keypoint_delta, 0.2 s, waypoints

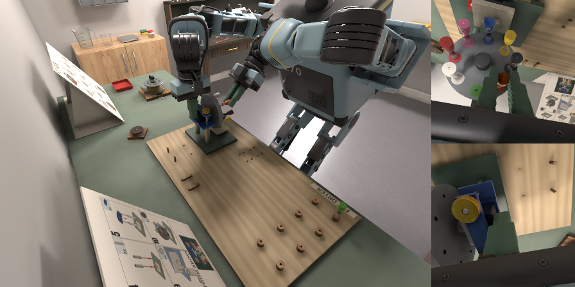R -85 387 615, -1 100 -1, -83 -1 -56, 0. L 36 367 658, -58 71 -39, 56 0 -83, 14. Base. Camera 522, -2 64 77, 100 3 0

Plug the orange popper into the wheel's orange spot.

R500500499500500502500500502 L501501499490498510506498486 B499500500
